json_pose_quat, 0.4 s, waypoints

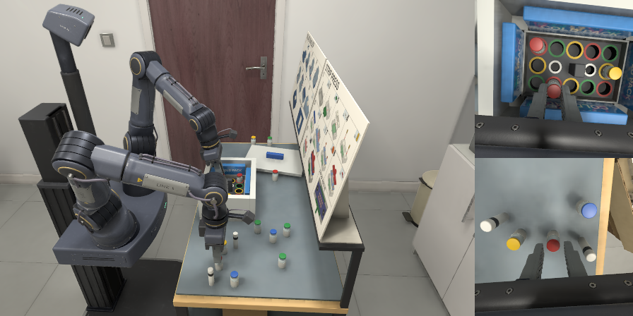R 450 -325 72, 0 0 -100, 1 -100 0, 29. L 418 34 98, 24 0 -97, 1 -100 0, 19. Base. Camera 559 -954 774, -7 85 -52, 100 7 -2
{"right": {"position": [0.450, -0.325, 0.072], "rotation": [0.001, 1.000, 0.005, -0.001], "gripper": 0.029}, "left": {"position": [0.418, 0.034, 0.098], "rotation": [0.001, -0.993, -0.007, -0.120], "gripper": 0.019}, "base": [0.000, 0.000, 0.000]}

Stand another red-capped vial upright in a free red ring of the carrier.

{"right": {"position": [0.450, -0.325, 0.060], "gripper": 0.037}, "left": {"position": [0.418, 0.034, 0.078], "rotation": [0.001, -0.993, -0.002, -0.119], "gripper": 0.000}}
